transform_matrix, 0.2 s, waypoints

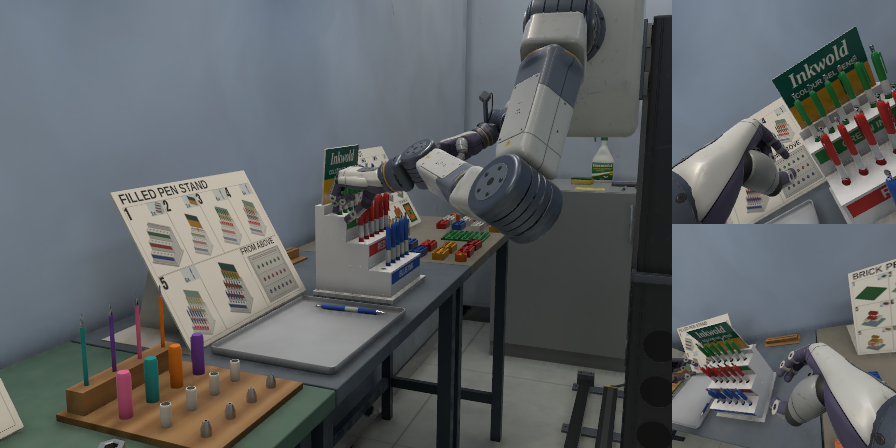R 389 -250 1072, 5 82 -57, 99 -11 -8, 30, tips 15 24 124, 24 69 126, 7 69 125, -10 40 66, -22 39 60. L 481 158 1012, 52 -17 -84, -85 4 -53, 7, tips 15 -31 124, 16 -63 126, 6 -43 74, -10 -40 66, -21 -39 60. Base. Camera -65 1373 1221, 41 -89 -17, -91 -42 -1
right matrix: 0.126 0.991 0.047 0.389 0.557 -0.110 0.823 -0.250 0.821 -0.078 -0.566 1.072; gripper: 0.030; thumb: 0.015 0.024 0.124; index: 0.024 0.069 0.126; middle: 0.007 0.069 0.125; ring: -0.010 0.040 0.066; little: -0.022 0.039 0.060
left matrix: -0.123 -0.847 0.517 0.481 -0.985 0.038 -0.171 0.158 0.125 -0.530 -0.839 1.012; gripper: 0.007; thumb: 0.015 -0.031 0.124; index: 0.016 -0.063 0.126; middle: 0.006 -0.043 0.074; ring: -0.010 -0.040 0.066; little: -0.021 -0.039 0.060
base: 0.000 0.000 0.000

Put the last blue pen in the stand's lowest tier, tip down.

right matrix: 0.125 0.991 0.048 0.390 0.565 -0.111 0.817 -0.249 0.815 -0.075 -0.574 1.072; gripper: 0.031; thumb: 0.015 0.023 0.125; little: -0.021 0.039 0.060
left matrix: -0.418 -0.552 0.721 0.467 -0.843 0.531 -0.083 0.188 -0.337 -0.643 -0.688 0.981; thumb: 0.016 -0.032 0.124; index: 0.016 -0.062 0.126; middle: 0.006 -0.043 0.073; ring: -0.010 -0.041 0.066
base: 0.000 0.001 0.000
